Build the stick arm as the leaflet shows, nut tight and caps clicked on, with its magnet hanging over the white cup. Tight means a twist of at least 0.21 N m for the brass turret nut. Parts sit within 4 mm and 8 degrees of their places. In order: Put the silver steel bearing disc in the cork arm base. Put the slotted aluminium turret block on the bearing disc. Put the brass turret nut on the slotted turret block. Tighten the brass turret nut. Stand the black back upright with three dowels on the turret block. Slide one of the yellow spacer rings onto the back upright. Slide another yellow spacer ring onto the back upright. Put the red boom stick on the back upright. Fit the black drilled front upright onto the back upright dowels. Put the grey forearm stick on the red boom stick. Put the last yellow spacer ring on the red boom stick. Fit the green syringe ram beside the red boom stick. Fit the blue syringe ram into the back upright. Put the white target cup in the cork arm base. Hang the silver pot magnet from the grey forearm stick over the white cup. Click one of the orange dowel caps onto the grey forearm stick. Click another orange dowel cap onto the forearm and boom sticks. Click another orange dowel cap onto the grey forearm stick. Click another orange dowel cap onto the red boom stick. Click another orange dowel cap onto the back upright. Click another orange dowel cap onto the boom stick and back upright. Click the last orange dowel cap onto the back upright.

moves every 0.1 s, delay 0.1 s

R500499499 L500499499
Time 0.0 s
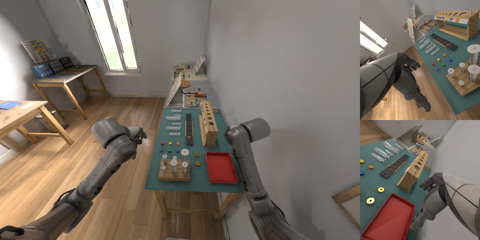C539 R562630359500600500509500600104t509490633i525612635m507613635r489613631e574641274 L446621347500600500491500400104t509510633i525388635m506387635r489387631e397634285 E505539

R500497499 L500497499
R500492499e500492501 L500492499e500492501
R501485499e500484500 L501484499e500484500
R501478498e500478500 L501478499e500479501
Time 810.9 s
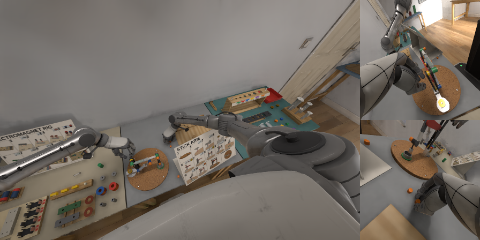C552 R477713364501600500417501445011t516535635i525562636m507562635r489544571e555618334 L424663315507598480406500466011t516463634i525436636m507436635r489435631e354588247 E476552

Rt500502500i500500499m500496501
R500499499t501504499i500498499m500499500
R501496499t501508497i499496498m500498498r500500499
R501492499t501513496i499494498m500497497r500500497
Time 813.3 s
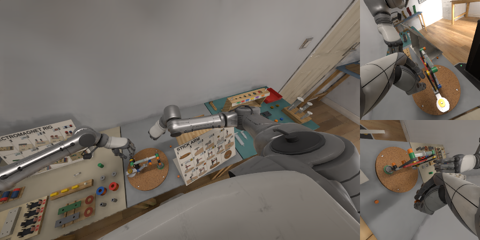C552 R463662348489586550423524441006t517538634i526560635m506560635r489546560e573609337 L424664315507598480406500466011t516463634i525436636m507436635r489435631e354588247 E476552

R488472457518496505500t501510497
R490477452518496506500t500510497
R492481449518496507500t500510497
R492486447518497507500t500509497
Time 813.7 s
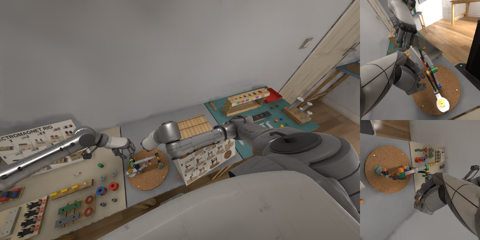C552 R457649328477566572424534445000t518544633i525556634m506557633r489546560e567622327 L424664315507598480406500466011t516463634i525436636m507436635r489435631e354588247 E476552

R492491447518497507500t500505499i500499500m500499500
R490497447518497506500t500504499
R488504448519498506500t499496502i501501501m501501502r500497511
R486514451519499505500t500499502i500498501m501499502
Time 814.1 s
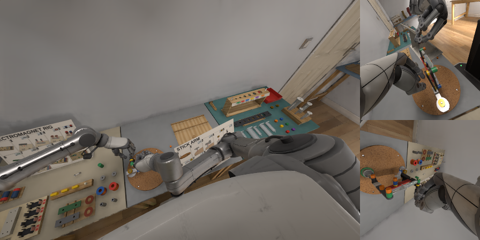C552 R452646309470546583423539450000t518546632i525557635m506556634r489546560e561632316 L424664315507598480406500466011t516463634i525436636m507436635r489435631e354588247 E476552

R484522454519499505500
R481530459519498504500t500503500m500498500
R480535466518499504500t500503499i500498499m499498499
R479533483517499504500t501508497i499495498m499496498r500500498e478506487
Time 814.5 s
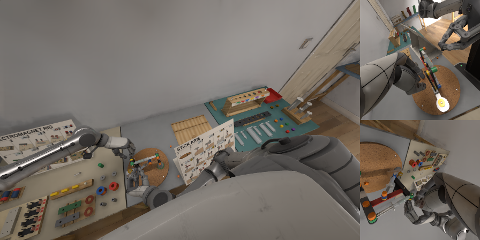C552 R443657290467516593420547463000t517544634i525556636m507555635r489543571e550644297 L424664315507598480406500466011t516463634i525436636m507436635r489435631e354588248 E476552

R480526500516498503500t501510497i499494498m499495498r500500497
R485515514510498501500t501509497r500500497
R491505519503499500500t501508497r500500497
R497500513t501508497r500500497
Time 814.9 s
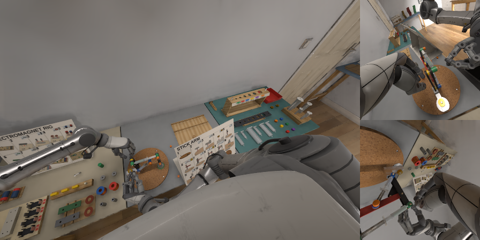C552 R437663292465500594419550470000t518546634i526555636m506553635r489543568e545643297 L424664315507598480406500466011t516463634i525436636m507436635r489435631e355588248 E476552

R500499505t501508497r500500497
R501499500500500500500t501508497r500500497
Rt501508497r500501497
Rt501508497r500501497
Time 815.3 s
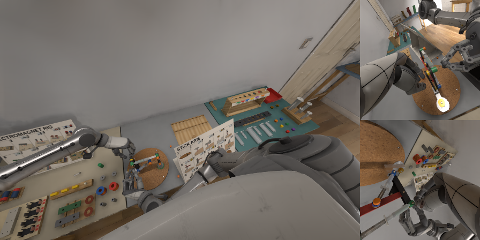C552 R436663295465500594419550470000t518546634i526555636m506553634r489543564e544643299 L424664315507598480406500466011t516463634i525436636m507436635r489435631e354588247 E476552

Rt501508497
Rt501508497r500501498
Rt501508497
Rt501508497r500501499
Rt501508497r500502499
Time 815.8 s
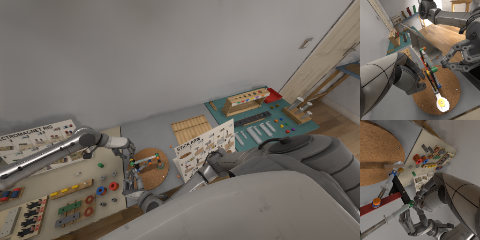C552 R436663295465500594419550470000t518546634i526555636m506553634r489546560e544643299 L424664315507598480406500466011t516463634i525436636m507436635r489435631e354588247 E476552

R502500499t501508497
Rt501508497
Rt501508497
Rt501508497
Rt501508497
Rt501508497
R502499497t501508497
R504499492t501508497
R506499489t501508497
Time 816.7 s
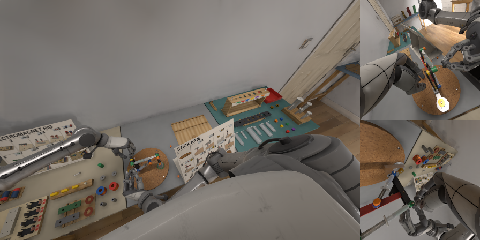C552 R436664294465500594419550470000t518546633i526555635m506553634r489547560e544643298 L424664315507598480406500466011t516463634i525436636m507436635r489435631e354588247 E476552

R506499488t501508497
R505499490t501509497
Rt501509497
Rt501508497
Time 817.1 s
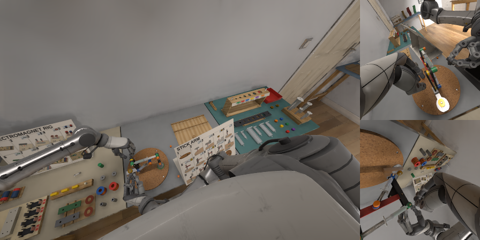C552 R438663290465500594419550470000t518546633i526555635m506553634r489547560e545644296 L424664315507598480406500466011t516463634i525436636m507436635r489435631e354588248 E476552

R501500500t501508497
Rt501508497
Rt501508497
Rt501508497
Rt499502500i500504501m500497498
Rt497486503i500522504m499488482r500499502
Rt493465504i496542503m499487462r500498505
